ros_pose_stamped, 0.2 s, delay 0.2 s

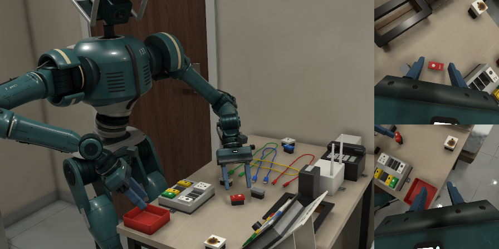R 403 -205 127, 37 44 -82, 76 -65 -1, 50. L 480 120 68, 42 -34 -84, -63 -78 0, 59. Base. Camera 1262 -824 691, -69 65 -32, 70 71 -6
right_pose: {position: {x: 0.4026, y: -0.2052, z: 0.1271}, orientation: {x: -0.866, y: -0.400, z: -0.272, w: 0.130}}
right_gripper: {position: 0.0500}
left_pose: {position: {x: 0.4803, y: 0.1200, z: 0.0676}, orientation: {x: 0.904, y: -0.321, z: 0.267, w: 0.092}}
left_gripper: {position: 0.0595}
base: {forward: 0.0000, left: 0.0000, turn_left: 0.000}

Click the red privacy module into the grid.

right_pose: {position: {x: 0.4025, y: -0.2052, z: 0.1270}, orientation: {x: -0.865, y: -0.400, z: -0.272, w: 0.131}}
left_pose: {position: {x: 0.4800, y: 0.1200, z: 0.0658}, orientation: {x: 0.904, y: -0.322, z: 0.267, w: 0.092}}
base: {forward: -0.0001, left: 0.0000, turn_left: 0.000}
